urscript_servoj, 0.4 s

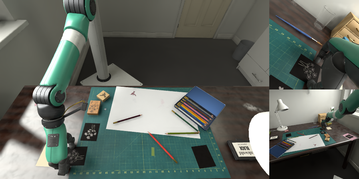R joints 55 45 27 9 -36 -18, 556 -617 763, -2 -2 -100, 73 -69 0, 35, tips 22 20 145, 22 96 146, 9 55 91. Camera 824 -549 1341, -43 48 -76, 72 69 3
servoj([0.9628, 0.7889, 0.4645, 0.1658, -0.6209, -0.3214])
rq_move(180)
set_thumb([0.022, 0.020, 0.145])
set_index([0.022, 0.096, 0.146])
set_middle([0.009, 0.055, 0.091])

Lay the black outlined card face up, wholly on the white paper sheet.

servoj([0.9628, 0.7977, 0.4340, 0.1684, -0.6046, -0.3257])
rq_move(190)
set_thumb([0.023, 0.023, 0.141])
set_index([0.024, 0.093, 0.143])
set_middle([0.009, 0.054, 0.089])
